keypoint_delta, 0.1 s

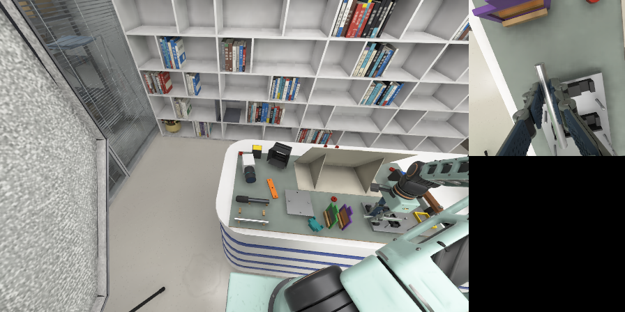R 586 707 340, 1 100 0, 11 0 99, 13. Base. Camera 787, 0 72 70, 100 0 0

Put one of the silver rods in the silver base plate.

R501505500502500513499500487 B500500500
